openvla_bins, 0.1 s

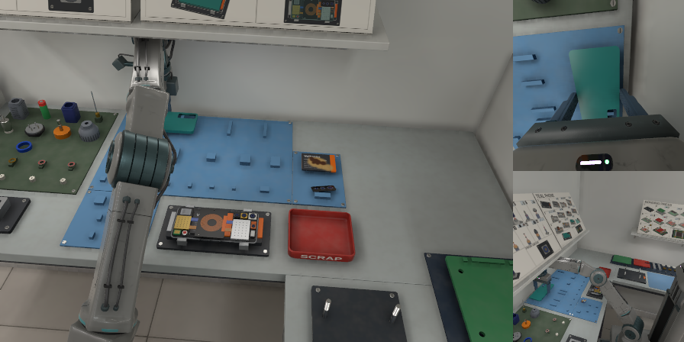R -236 -134 1090, -3 73 68, 7 -68 73, 79. Base. Camera 666, 3 -74 -67

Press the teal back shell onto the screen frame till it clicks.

128 128 128 128 128 128 155 128 128 128
